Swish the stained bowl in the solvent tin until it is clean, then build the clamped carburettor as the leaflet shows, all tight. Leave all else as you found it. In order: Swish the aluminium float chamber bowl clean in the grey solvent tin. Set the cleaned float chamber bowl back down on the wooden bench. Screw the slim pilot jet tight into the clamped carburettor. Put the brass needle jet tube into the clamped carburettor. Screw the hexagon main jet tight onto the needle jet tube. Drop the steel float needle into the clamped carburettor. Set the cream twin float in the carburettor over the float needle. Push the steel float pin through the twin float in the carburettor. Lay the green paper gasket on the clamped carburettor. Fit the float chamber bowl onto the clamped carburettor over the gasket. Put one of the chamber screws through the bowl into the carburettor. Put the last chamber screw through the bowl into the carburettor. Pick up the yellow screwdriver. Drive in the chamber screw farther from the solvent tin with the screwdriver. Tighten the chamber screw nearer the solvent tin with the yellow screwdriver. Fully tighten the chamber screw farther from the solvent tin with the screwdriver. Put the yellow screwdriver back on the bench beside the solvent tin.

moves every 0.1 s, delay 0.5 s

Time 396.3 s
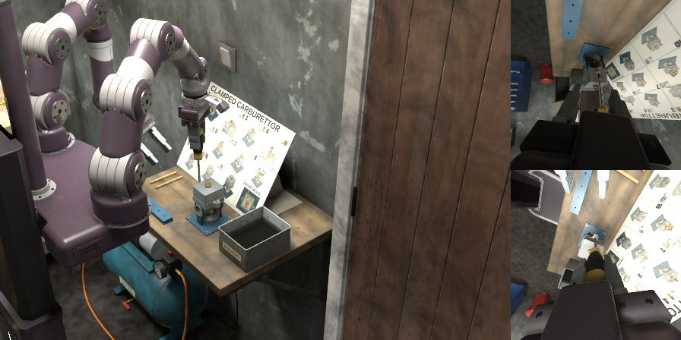C534 R462756662501600499533500594030e445655611 L434772671567569473556477580050e391663680

R499505499501529501500
R499505499501529501500
R499505500501529501500
R499505500501529501500
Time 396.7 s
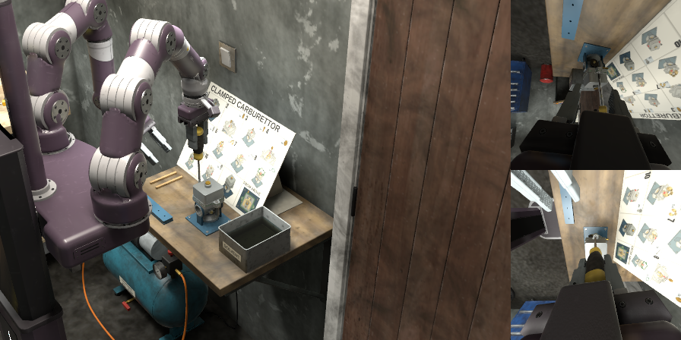C534 R462756662501600499569500573030e445656611 L434772672567569473556477580050e391663680

R499505500501529501500
R498505500502528501500
R499505500502529501500
R499505500502529501500
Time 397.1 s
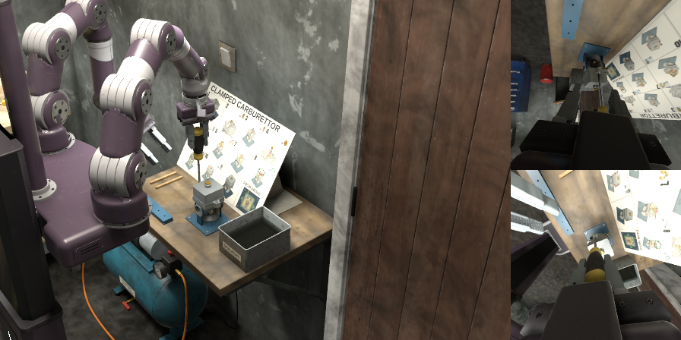C534 R462756662501600499592500539030e445655611 L434772672567569473556477580050e391663680

R499505500502529501500
R499505500502529501500
R499505501502529501500
R499505501502529501500
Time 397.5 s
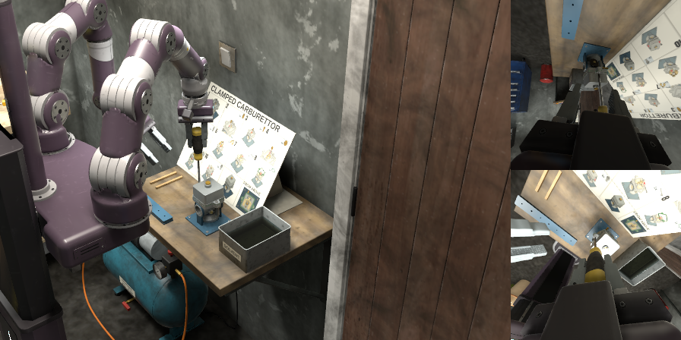C534 R462756662501600498600499498030e445656611 L434772672567569473556477580050e391663680

R499505500502529501500
R499505500502529501500
R499505500502529501500
R499503500501529501500
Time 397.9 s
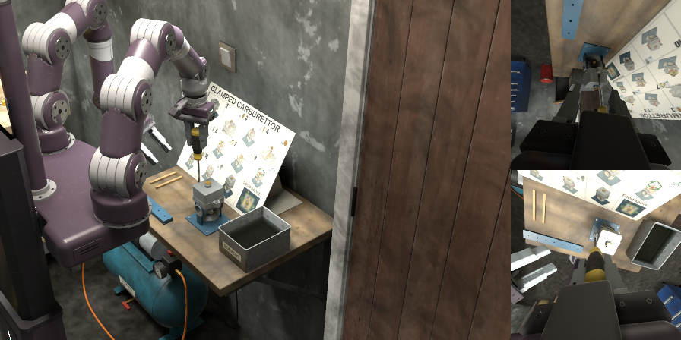C534 R462756662500600499591499458030e445656611 L434772671567569473556477580050e391663680

R499503499501529501500
R499503499501529501500
R499503499501529501500
R499503500501530501500
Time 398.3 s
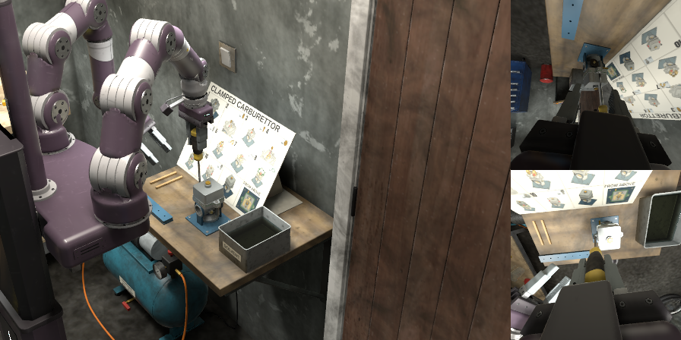C534 R462757662500600500565499424030e445656611 L434772672567569473556477580050e391663680

R500503500501529501500
R500503499501529500500
R499502499501529500500
R499502499501529500500
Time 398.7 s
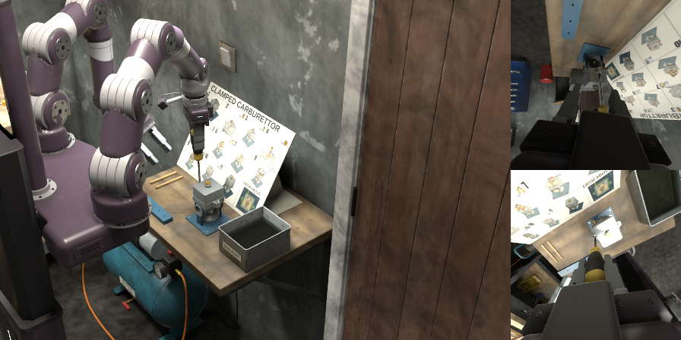C534 R462757662500600500529500404030e445656611 L434772672567569473556477580050e391663680

R500502499501529500500
R500502499501530500500
R500502499501530500500
R500502499501531500500
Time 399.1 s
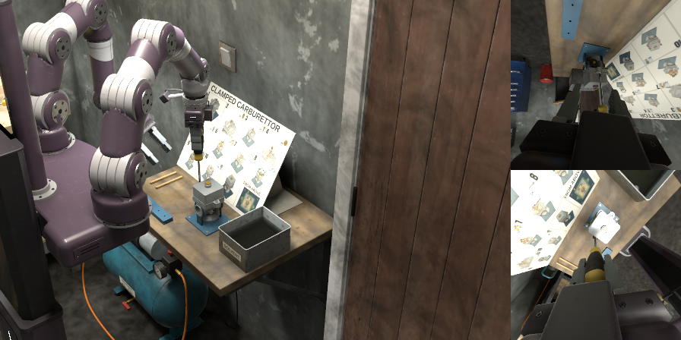C534 R462757662500600500487500401030e445656611 L434772672567569473556477580050e391663680

R500502499501531500500
R500502499501531500500
R500502499501531500500
R500502499501531500500
